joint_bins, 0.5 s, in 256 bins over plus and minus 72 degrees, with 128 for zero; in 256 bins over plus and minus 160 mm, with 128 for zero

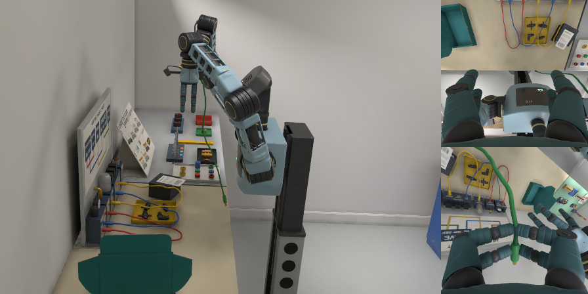R joints 135 28 -59 78 124 -108 -35, 332 -58 611, 26 49 -83, -44 83 35, 0, tips 19 -6 108, 19 5 107, -19 12 108, -19 -11 107. L joints 164 20 -116 73 -26 116 -39, 331 109 544, 0 0 -100, 0 -100 0, 112, tips 19 66 131, 19 -66 131, -19 -66 131, -19 66 131. Torso joints 750. Base. Camera 302 1826 1032, -5 -93 -35, -100 3 6

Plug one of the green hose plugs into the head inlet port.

128 128 128 128 128 128 128 0 128 128 128 128 128 128 128 128 128 128 128 128 128 128 128 128 128 128 128 255 128 128 128 128 128 128 128 128 128 128 128 128 128 128 128 128
